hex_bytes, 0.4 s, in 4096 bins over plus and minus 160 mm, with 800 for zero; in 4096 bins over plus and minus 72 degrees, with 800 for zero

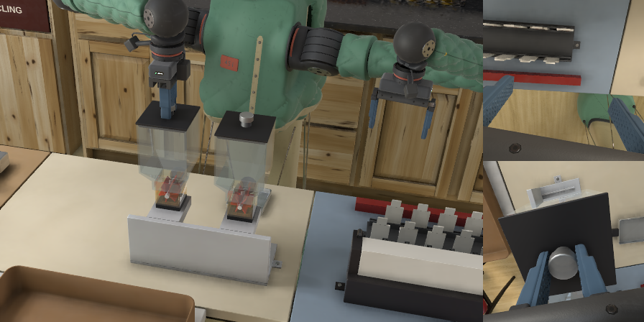R -133 632 1225, 0 100 -1, 20 1 98, 28. L 389 699 1301, 0 100 0, -93 0 36, 110. Camera 1012, 2 53 85, 100 -4 0

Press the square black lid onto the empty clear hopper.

803809892800800800FFF7F78007FA800800800000
